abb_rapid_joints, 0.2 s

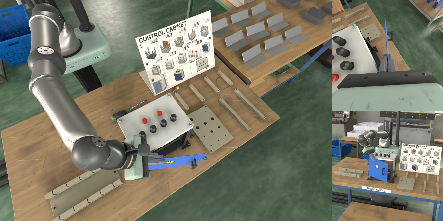R joints 12 77 67 25 -27 69 -61, 835 124 217, 28 62 -74, 91 -41 0, 2. Torso joints 591. Base. Camera 933 76 750, -40 26 -88, 52 85 2
MoveAbsJ [12.1,77.3,66.7,24.5,-27.2,69.3,-61.5], vmax, fine, tool0;
g_MoveTo 1.6;
Set_torso [591.4];
Set_base [0.0,0.0,0.0];

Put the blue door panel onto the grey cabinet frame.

MoveAbsJ [11.5,77.6,66.8,22.8,-27.0,71.0,-62.9], vmax, fine, tool0;
g_MoveTo 0.0;
Set_base [0.0,-0.1,0.0];
